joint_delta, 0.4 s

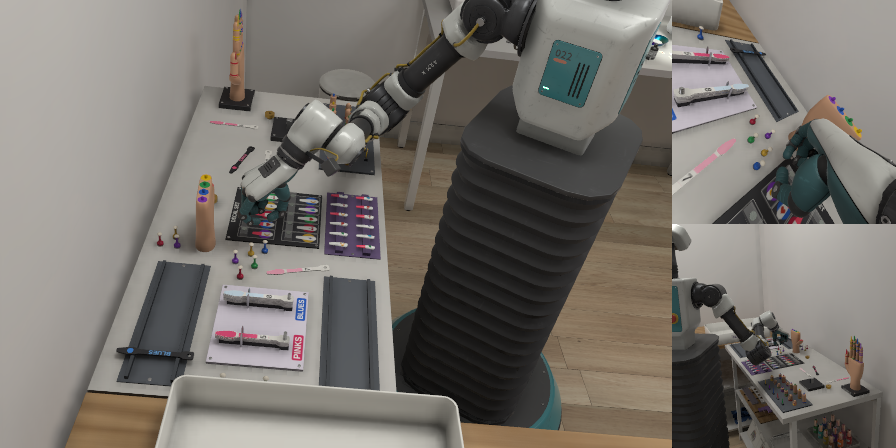R joints -1 34 116 10 -80 44, 431 -407 60, 0 0 -100, 86 -51 0, 4, tips 18 33 106, 18 61 108, 6 44 74, -10 40 66, -22 39 59. Torso joints 312. Base. Camera 1231 148 854, -70 -35 -63, -52 85 11

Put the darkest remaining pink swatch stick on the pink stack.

R500499500499499500499t500500500i500500500m500500500r500500500l501500500 B417454481
